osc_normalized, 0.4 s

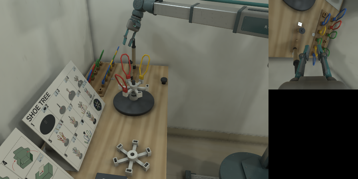R 864 -339 235, 32 29 -90, 86 31 40, 24. Base. Camera 652 834 749, 12 -80 -59, -99 -14 -1

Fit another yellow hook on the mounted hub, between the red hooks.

[0.289, -0.277, -0.220, 0.094, 0.014, -0.322, 0.50, 0.000, 0.000, 0.000]
